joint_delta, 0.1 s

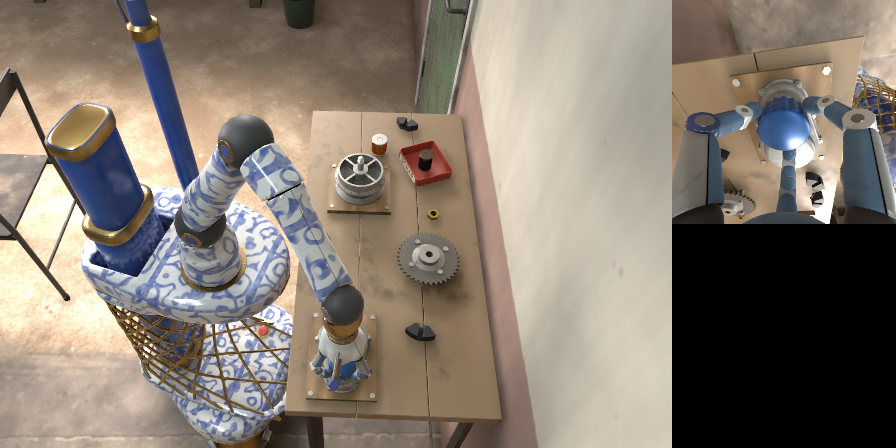R joints -4 22 -33 111 15 51 165, 443 -160 77, 0 0 -100, -93 36 0, 58, tips 0 -37 146, 35 11 146, -28 25 146. Torso joints 462. Base. Camera 590 -625 1202, -20 57 -80, 95 32 0

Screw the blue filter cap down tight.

R491479492492485522510529t500482500i512513500m483503500 B500500500
